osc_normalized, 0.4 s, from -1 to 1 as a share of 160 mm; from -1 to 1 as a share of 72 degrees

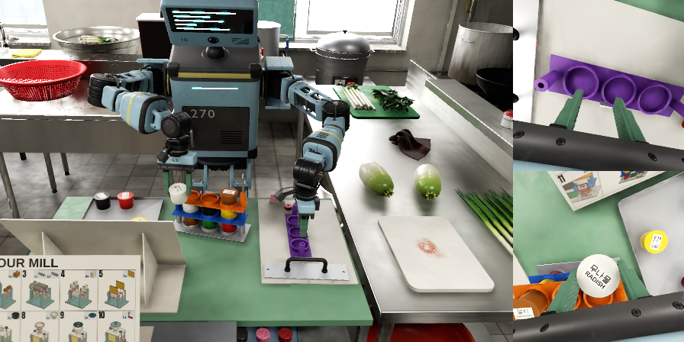R 564 -97 1029, 17 -1 -99, -15 -99 -1, 55. L 596 293 910, -1 0 -100, -100 0 1, 46. Base. Camera 1737 84 1733, -88 4 -47, 4 100 3

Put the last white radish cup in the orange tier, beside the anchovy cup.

[-0.176, 0.336, 0.053, 0.020, -0.053, 0.358, 0.11, 0.000, 0.000, 0.000, 0.000, 0.000, 0.000, 0.17, 0.000, 0.000, 0.000]
